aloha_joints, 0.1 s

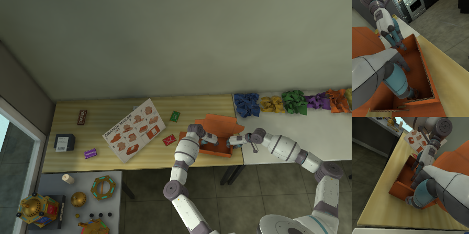R joints 74 45 -72 91 87 -45 -32, 718 -113 852, 4 9 -100, 40 91 9, 2, tips 22 41 153, 24 75 154, 8 53 91. L joints 75 21 -62 61 92 -74 -75, 776 34 823, 1 -1 -100, 20 98 0, 48, tips 21 -9 153, 21 -100 155, 9 -54 93. Torso joints 513. Base. Camera 130 400 2578, 47 -8 -88, -20 -98 -1
[1.308, 0.371, -1.078, 1.060, 1.608, -1.300, -1.308, 0.40, 0.021, -0.009, 0.153, 0.021, -0.100, 0.155, 0.009, -0.054, 0.093, 1.284, 0.786, -1.257, 1.593, 1.523, -0.785, -0.562, 0.02, 0.022, 0.041, 0.153, 0.024, 0.075, 0.154, 0.008, 0.053, 0.091, 0.513, 0.000, 0.000, 0.000]

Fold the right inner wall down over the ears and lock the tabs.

[1.321, 0.369, -1.085, 1.063, 1.593, -1.309, -1.291, 0.42, 0.021, -0.010, 0.153, 0.022, -0.105, 0.155, 0.009, -0.054, 0.093, 1.288, 0.778, -1.261, 1.575, 1.531, -0.804, -0.565, 0.02, 0.022, 0.041, 0.153, 0.024, 0.075, 0.154, 0.008, 0.055, 0.101, 0.512, 0.000, 0.000, 0.000]
